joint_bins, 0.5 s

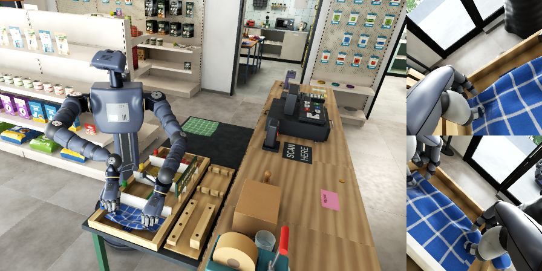R joints 90 7 -109 74 51 -65 99, 659 27 47, 9 9 -99, 97 -23 7, 12, tips 15 28 124, 15 66 126, 6 44 74, -10 40 66, -22 39 60. L joints 69 22 -59 46 74 -53 -13, 753 165 47, 2 -11 -99, -87 49 -7, 12, tips 15 -28 124, 15 -66 125, 7 -44 74, -10 -40 66, -21 -39 60. Torso joints 632. Base. Camera 1562 215 929, -86 18 -49, 17 98 5

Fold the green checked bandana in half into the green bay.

135 131 134 133 134 122 122 30 128 128 128 128 128 128 128 128 128 128 128 128 128 128 128 135 129 129 132 127 120 133 30 128 128 128 128 128 128 128 128 128 128 128 128 128 128 128 128 128 128 128
